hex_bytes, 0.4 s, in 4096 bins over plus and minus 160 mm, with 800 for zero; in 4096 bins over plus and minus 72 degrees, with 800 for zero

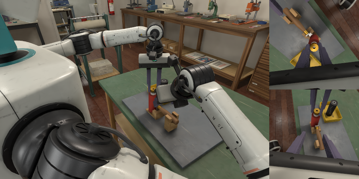R 99 376 486, -14 75 64, 98 0 21, 60. L 71 399 618, 0 100 0, -100 0 5, 28. Base. Camera 550, -2 54 84, 100 4 0

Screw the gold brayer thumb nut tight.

8008008008008008008768008008008007FBD8EFFF800800800
